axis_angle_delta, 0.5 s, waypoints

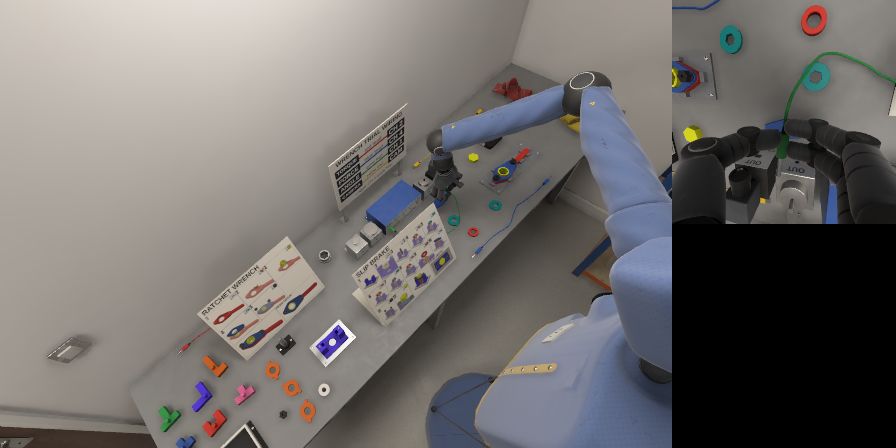R 740 -501 915, -5 -24 -97, 6 97 -24, 3, tips 0 -14 158, 15 10 159, -15 13 160. Base. Camera 245 345 2245, 47 -26 -85, -67 -73 -14

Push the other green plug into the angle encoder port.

position: 1.4 0.9 -6.7; rotation: -0.32 -0.03 0.95 8.7; gripper: 0.0; thumb: 0.0 1.6 -1.0; index: 0.0 -1.3 -0.7; middle: 0.0 -1.6 -0.9
base: 0.0 0.0 0.0
